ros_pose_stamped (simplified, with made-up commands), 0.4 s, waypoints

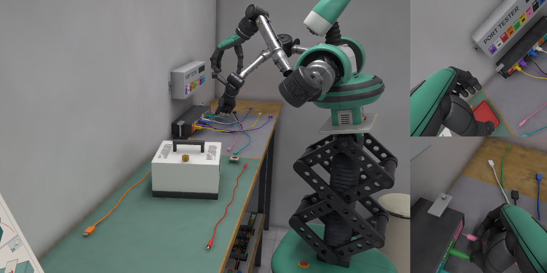R 588 -37 25, 39 25 -88, 22 -96 -17, 0, tips 18 36 106, 19 54 108, 6 45 64, -10 43 58, -21 41 53. L 373 331 308, 0 0 -100, -100 0 0, 61, tips 15 -9 125, 21 -85 126, 4 -85 125, -12 -86 122, -27 -87 110. Base. Camera -232 1736 538, 42 -85 -30, -89 -45 1
right_pose: {position: {x: 0.5884, y: -0.0368, z: 0.0252}, orientation: {x: -0.967, y: -0.091, z: -0.213, w: 0.109}}
right_gripper: {position: 0.0000}
right_thumb: {thumb_x: 0.0178, thumb_y: 0.0360, thumb_z: 0.1063}
right_index: {index_x: 0.0191, index_y: 0.0541, index_z: 0.1084}
right_middle: {middle_x: 0.0064, middle_y: 0.0449, middle_z: 0.0644}
right_ring: {ring_x: -0.0099, ring_y: 0.0426, ring_z: 0.0578}
right_little: {little_x: -0.0213, little_y: 0.0413, little_z: 0.0525}
left_pose: {position: {x: 0.3732, y: 0.3315, z: 0.3076}, orientation: {x: 0.707, y: -0.707, z: 0.000, w: 0.000}}
left_gripper: {position: 0.0606}
left_thumb: {thumb_x: 0.0153, thumb_y: -0.0092, thumb_z: 0.1245}
left_index: {index_x: 0.0209, index_y: -0.0850, index_z: 0.1256}
left_middle: {middle_x: 0.0041, middle_y: -0.0847, middle_z: 0.1253}
left_ring: {ring_x: -0.0124, ring_y: -0.0856, ring_z: 0.1216}
left_little: {little_x: -0.0270, little_y: -0.0871, little_z: 0.1095}
base: {forward: 0.0000, left: 0.0000, turn_left: 0.000}

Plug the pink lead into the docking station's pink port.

right_pose: {position: {x: 0.5905, y: -0.0366, z: 0.0250}, orientation: {x: -0.969, y: -0.086, z: -0.205, w: 0.109}}
right_thumb: {thumb_x: 0.0179, thumb_y: 0.0399, thumb_z: 0.1045}
right_index: {index_x: 0.0193, index_y: 0.0499, index_z: 0.1054}
right_middle: {middle_x: 0.0064, middle_y: 0.0449, middle_z: 0.0646}
right_ring: {ring_x: -0.0100, ring_y: 0.0426, ring_z: 0.0577}
right_little: {little_x: -0.0210, little_y: 0.0413, little_z: 0.0527}
left_pose: {position: {x: 0.3731, y: 0.3317, z: 0.3075}, orientation: {x: 0.707, y: -0.707, z: 0.000, w: 0.000}}
left_gripper: {position: 0.0607}
left_thumb: {thumb_x: 0.0154, thumb_y: -0.0089, thumb_z: 0.1245}
left_index: {index_x: 0.0209, index_y: -0.0844, index_z: 0.1256}
left_middle: {middle_x: 0.0041, middle_y: -0.0844, middle_z: 0.1253}
left_ring: {ring_x: -0.0124, ring_y: -0.0858, ring_z: 0.1216}
left_little: {little_x: -0.0270, little_y: -0.0872, little_z: 0.1095}
base: {forward: 0.0002, left: 0.0001, turn_left: 0.000}
